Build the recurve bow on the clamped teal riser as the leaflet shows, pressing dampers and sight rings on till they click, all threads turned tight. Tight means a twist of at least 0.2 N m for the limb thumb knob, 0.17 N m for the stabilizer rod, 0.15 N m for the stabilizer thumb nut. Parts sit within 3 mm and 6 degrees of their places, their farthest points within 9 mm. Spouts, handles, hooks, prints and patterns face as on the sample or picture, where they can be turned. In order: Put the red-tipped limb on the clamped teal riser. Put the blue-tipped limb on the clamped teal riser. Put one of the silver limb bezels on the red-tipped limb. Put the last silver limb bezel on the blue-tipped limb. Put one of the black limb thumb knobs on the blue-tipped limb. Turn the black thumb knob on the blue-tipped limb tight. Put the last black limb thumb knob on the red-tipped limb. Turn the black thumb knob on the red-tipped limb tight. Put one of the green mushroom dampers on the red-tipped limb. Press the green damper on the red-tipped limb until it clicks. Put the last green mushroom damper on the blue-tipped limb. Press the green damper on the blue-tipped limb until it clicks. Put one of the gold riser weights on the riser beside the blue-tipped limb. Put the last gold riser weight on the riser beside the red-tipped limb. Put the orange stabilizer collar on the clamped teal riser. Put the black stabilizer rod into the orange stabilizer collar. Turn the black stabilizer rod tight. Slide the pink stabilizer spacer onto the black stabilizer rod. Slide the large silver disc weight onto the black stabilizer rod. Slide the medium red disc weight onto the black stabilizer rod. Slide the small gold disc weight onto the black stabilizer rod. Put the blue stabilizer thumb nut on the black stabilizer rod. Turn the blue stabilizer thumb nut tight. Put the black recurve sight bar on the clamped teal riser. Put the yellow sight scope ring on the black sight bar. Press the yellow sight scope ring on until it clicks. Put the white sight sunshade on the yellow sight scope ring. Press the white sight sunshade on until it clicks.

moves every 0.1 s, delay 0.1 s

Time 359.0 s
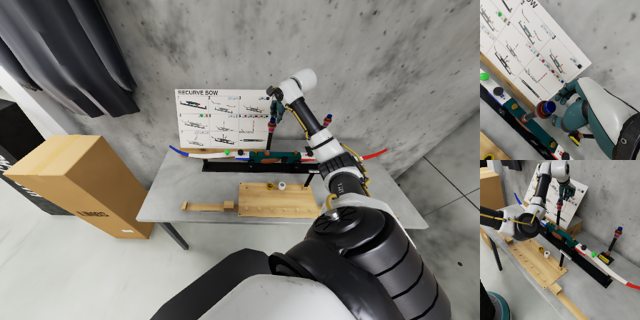C547 R540603414500600500477500597031t515524624i524570625m506569625r490540566l479539559e571591322 E466547

R474498482501497500500
R490498477501498500500t509507500
R511499480500498500500t503503500
R525498491499498500500t500501500
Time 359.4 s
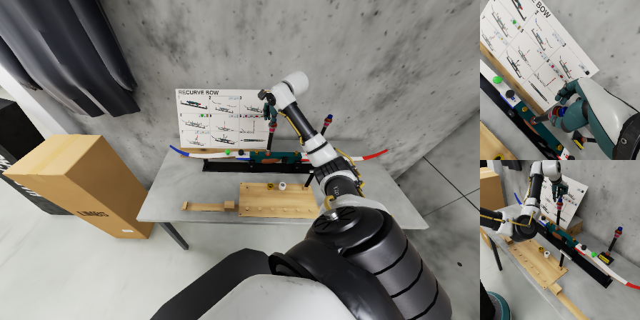C547 R534603408501600501473499596031t516524625i524570625m506569625r490540566l479539559e570595321 E466547

R530498504499497500500
R525499515500498500500m499492498
R512498521500499500500m499493498
R490498516500498500500m500499500
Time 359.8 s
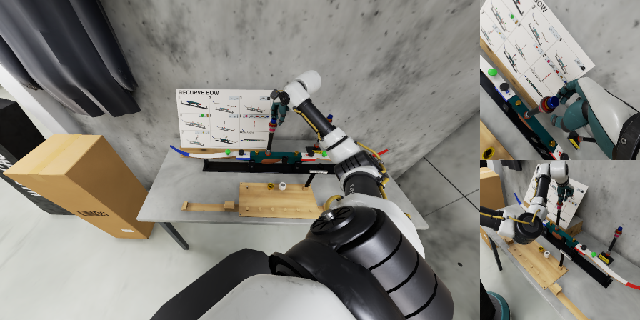C547 R543603411500600500470500595031t515524625i524571625m506570625r490540566l479539559e580586319 E466547

R472498505500497500500
R469498492
R476498481501498500500
R491498477501498500500t509505500
